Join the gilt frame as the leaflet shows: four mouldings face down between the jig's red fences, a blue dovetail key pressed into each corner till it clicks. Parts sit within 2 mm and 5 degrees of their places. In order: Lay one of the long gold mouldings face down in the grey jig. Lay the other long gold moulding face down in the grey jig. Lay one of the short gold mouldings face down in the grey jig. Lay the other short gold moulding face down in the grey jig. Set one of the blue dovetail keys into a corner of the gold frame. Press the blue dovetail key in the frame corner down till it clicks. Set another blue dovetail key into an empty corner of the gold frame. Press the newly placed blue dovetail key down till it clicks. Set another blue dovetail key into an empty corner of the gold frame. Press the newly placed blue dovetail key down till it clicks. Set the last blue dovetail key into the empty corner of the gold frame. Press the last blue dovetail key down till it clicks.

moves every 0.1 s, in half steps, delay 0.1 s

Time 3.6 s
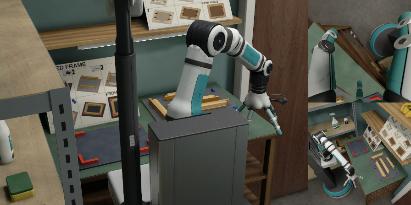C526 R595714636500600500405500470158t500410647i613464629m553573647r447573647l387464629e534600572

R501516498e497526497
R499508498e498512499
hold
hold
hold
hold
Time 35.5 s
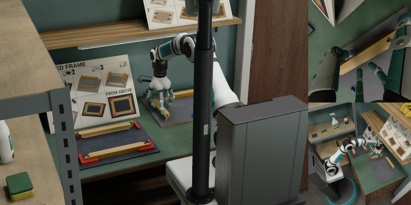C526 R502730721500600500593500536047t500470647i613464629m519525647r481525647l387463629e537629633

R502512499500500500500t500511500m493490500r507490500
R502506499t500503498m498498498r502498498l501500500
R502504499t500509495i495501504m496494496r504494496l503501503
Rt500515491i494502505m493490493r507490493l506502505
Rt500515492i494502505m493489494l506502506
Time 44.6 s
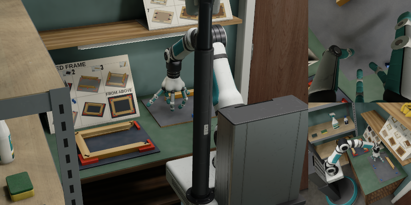C526 R518726716498600505548506412055t500465647i612463629m521528647r479529647l388464630e545618624

R562500585509524505500
R543498594514514504500
R527498600515506504500
R522498597514502504500
R520498588
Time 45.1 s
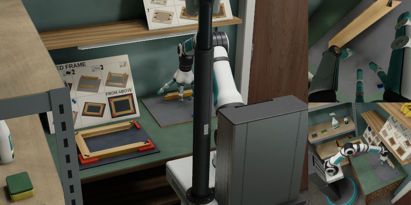C526 R531726742495599515533516407055t500465647i612463629m521528647r479529647l387463629e550628636

R515496574500502500500
R506496562496502499500l500500501
R501498544494502498500
R500500525494502498500
R499498510
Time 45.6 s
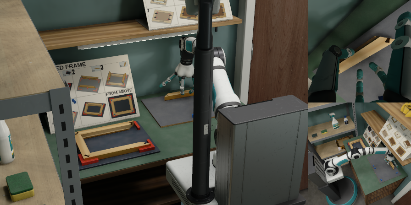C526 R533726759495599512531513406055t500465647i612463629m521528647r479529647l387464629e551648650

hold
Rl498499498
Rl498499498
hold
hold
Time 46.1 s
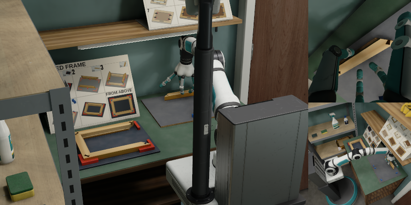C526 R533726760496599512531512406055t500465647i612463629m521528647r479529647l387463629e550651652

hold
hold
R501498496
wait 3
R499510496499500498500t500503500m498497500r502497500
R497520495t500507500m496494500r504494500
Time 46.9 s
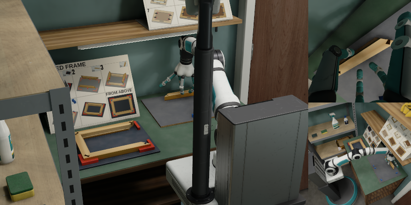C526 R533726759496599512531513406055t500465647i612463629m521528647r479529647l387463629e550651652

R499526496t500510500m494492500r506491500
R501522496t500511500m493491500r507490500
R501516498t500511500m493491500r507490500
R501508498t500504498m497497498r502496498l501500501
Rt500508495i497501503m496494496r504493495l503501503
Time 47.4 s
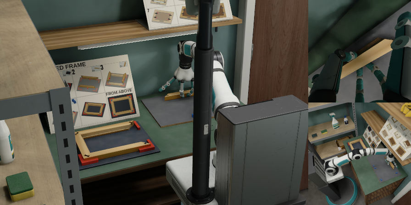C526 R533732759497599511531511406033t500476647i612463629m514520647r486520648l387463629e550653652

Rt500514491i494502505m494490493r506489492l506502506
Ri494502505l508503507
Rt500515493i494502505m495489495l507502506
Ri503499497r505489495l497499497
Ri503499497l497499497
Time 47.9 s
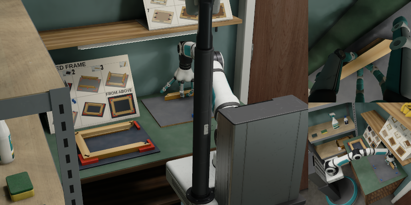C526 R533733759497599511531511406030t500477646i606465635m512519646r488519646l394466635e550653652

Rr504489495
Ri503499497l497499497
Ri503499497l497499497
Rl497499497
hold
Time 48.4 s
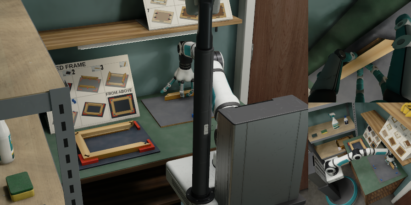C526 R533733759497599511531512406030t500477646i610464631m512519646r488519646l395466636e550653652

hold
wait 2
R500490494500498500500
R495482486500494500500
R487478472500488500500
R479480455500482500500
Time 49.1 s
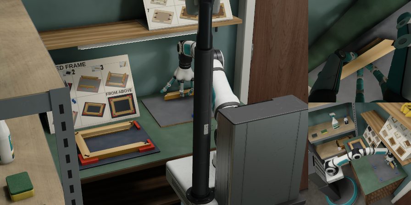C526 R532731757497599511534511407030t500477646i612463629m512519646r488519646l396466637e550651651

R470484436500476500500
R462488419501470498500
R456492410501464498500
R453492405498462499500
R454492401498462499500
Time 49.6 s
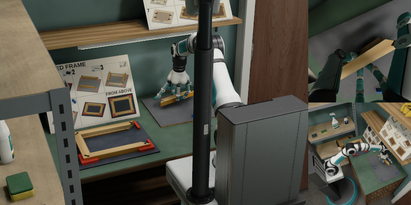C526 R522728737495599510558511420030t500477646i612463629m512519646r488519646l396466637e547632639

R454492401500462500500
R452492400500460500500
R452494402500460500500
R454494403500462500500
R454492403500462500500
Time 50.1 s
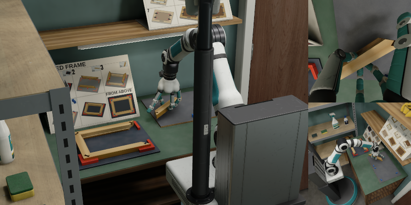C526 R508727711492599509584511446030t500477646i612463629m512519646r488519646l396466637e544617622

R454492401500462500500
R452492400500462500500
R452492402500462500500
R454492403500460500500
R454494403500460500500
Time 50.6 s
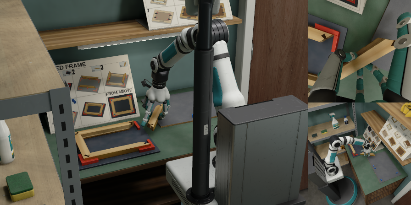C526 R495725684490599507597511480030t500477646i612463629m512519646r488519646l396466637e543609606

R453494407499460502500
R453494419498458501500
R454494438496458501500
R460496464494462500500
R469498483492466500500
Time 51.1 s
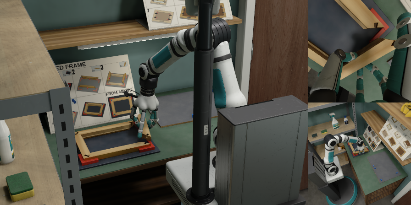C526 R482724663488599501598511518030t500477646i612463629m512519646r488519646l396466637e543605596

R479500492494474500500
R487502494496482501500
R494500498
R500500500
hold
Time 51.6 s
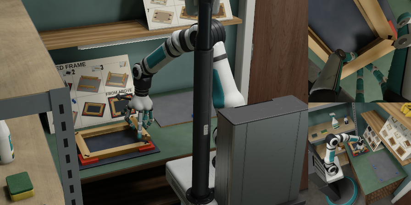C526 R477725661489599495593512534030t500477646i612463629m512519646r488519646l396466637e539607599

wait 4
R504498499
hold
hold
hold
R504502499502500501500
R506508500504500501500
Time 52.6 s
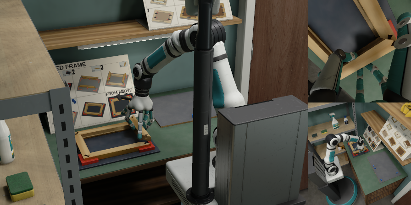C526 R477725661489599495593512534030t500477646i612463629m512519646r488519646l396466637e539607599

R504512499
R502514499
R501510498
R499504498
R499506498
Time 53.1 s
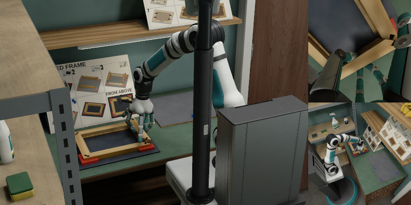C526 R478729661489599497593512534030t500477646i612463629m512519646r488519646l396466637e538607600

R501512498
R502514499
R504512499
R504510499
hold
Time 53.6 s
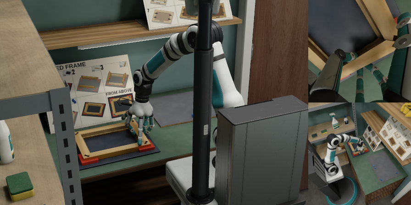C526 R477732661488599497593512534029t500477646i612463629m512519646r488519646l396466637e537608601

R502506499
R502506499
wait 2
R502500499
R502494499499500498500
R502490501497500497500
R502488501497498497500
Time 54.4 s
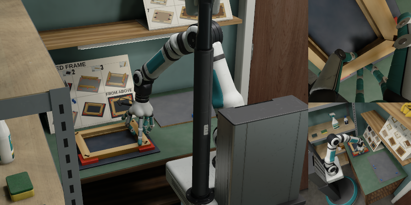C526 R477731661489599496593511534029t500477646i612463629m512519646r488519646l396466637e537608601

hold
hold
hold
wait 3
R502498499501502498500
R503498497502502499500
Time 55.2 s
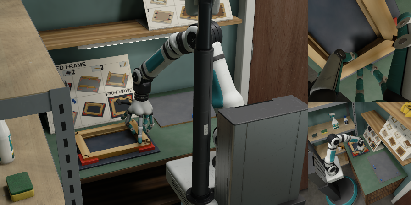C526 R477730661490599495593511535029t500477646i612463629m512519646r488519646l396466637e537608601

R503502497
R502504499
R502508499
R502508499
R502506499
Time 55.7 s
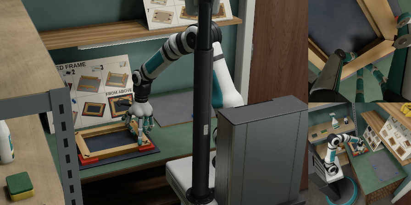C526 R477732661491600496593510534029t500477646i612463629m512519646r488519646l396466637e536608601

R501502498
Rl497499497
R502500499
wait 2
R502502499t500511495m497492496r503492496l498500499
Rt500504499m499497499r501497499l499500499
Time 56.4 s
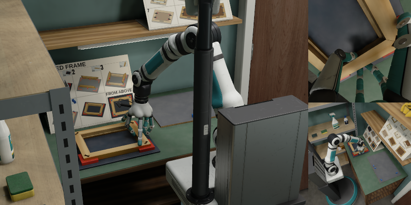C526 R477733661491599495593510534029t500477646i612463629m512519646r488519646l395466636e536609602

Rt500499500m500501500r500501500l501500500
Rl501500501
Rt500499499m501501500r499501500
hold
Rt500497500m503502500r497502500
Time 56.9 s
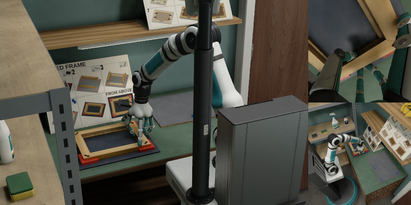C526 R477733661491599496593510534033t500475647i612463629m512520646r487520646l394465635e536609602

R502498499t500496500m503503500r497503500
R502488499
R502476501t500499500
R508460502m501501500l499500500
R518452509501502498500t500499500i501500500m502501500r499501500l496499497
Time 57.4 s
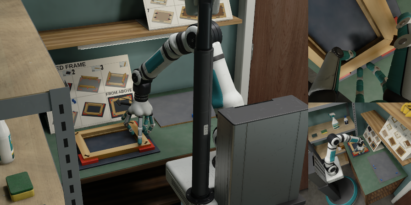C526 R477730661491600496593510534041t500471646i612463629m515523646r484523646l395466636e537608601

R541460523501508498500t500499500l494498495
R564474540501514498500r499501500
R584488549499518496500l496499496
R591498553499520496500l497499497
R595502556501520496500l497499497
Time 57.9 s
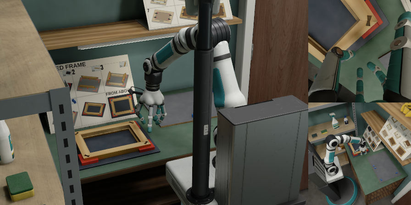C526 R493723671493600497597508524043t500470646i613463629m517524646r483524646l390464632e543606600

R595502556501518496500
R593502556501518496500l496499496
R593502556502520494500r499500500
R595502556502520494500
R595502554501520496500
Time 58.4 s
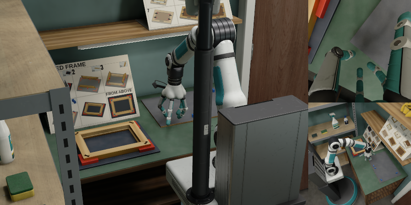C526 R518724686496600498600504506044t500470646i613463629m517524646r483524646l389464631e549607605

R593502556501520496500
R593502556502520494500
R587502552503518495500
R581502546503516497500
R566504538501514496500
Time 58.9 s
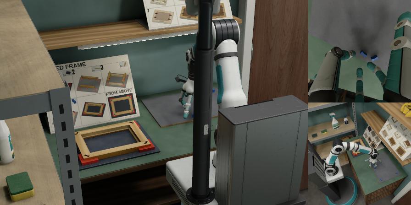C526 R542725701499600499599501488044t500470646i613463629m517524646r482524646l389464631e555610614

R552510530501510498500
R531516517502506499500
R515516506
R504510499
hold
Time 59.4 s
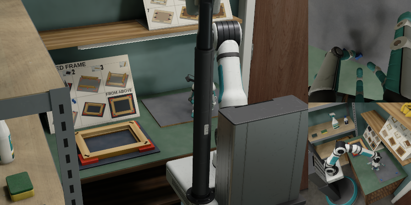C526 R551728707500600500598500481044t500470646i613463629m517524646r482524646l389464631e558614619

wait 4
R501500498
hold
hold
R500498500
hold
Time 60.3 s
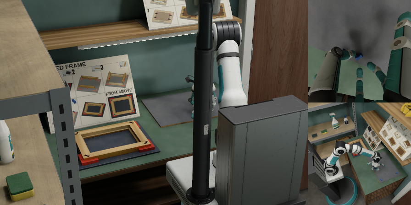C526 R551729707500600500598500481044t500470646i613463629m517524646r482524646l389464631e558614620

Rt500501500m500499500l498499498
R501506498t500504500m498497500r502497500
R501514498
R501516498498502499500t500504500m498497500
R501514498t500504500m498497500r502497500
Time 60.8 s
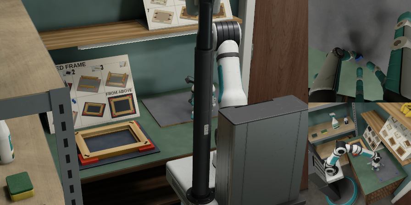C526 R551730707500600500598500481039t500473646i613463629m516522646r484523646l389464631e558614621

R501510498500500500500t500504500m498497500r502497500
R501506498t500504500m498497500
R501502498t500504500m498497500r502497500
Rt500504500m498497500r502497500
Rt500504500m498497500r502497500
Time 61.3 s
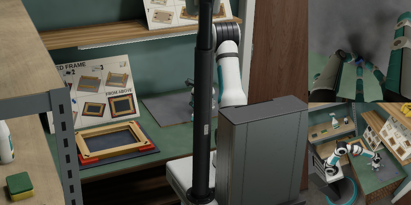C526 R551733707500600499598500480029t500479646i613463629m513518646r486519646l389464631e558615622

Rt500504500m497496500r502497500
Rt500504500r502497500
Rt500505500m497496500r502497500
Rt500505500m497496500r503496500
Rt500505500m497496500
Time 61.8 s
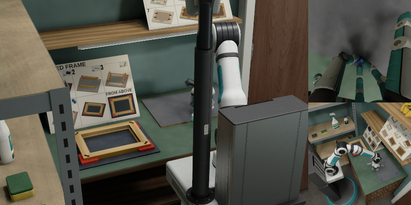C526 R551733707500600499598500480018t500485646i613463629m510514646r489515646l389464631e558615622

Rt500505500m497496500r503496500
Rt500505500m497496500r503496500
Rt500501500m499499500r500499500
Rt500504497m498497497r501497498l499500499
Rt500507495i497501503m496494495r503495496l502501502
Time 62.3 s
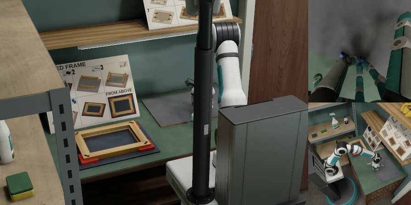C526 R551733707500600499598500480009t500490648i613463629m507510648r492512647l389464631e558615622

Rt500509494i493502506m496493495r504494495l505502505
Ri493502506l507502506
Ri493502506r504495497l507502506
R502492499i494502505l506502505
R501482498i494502505
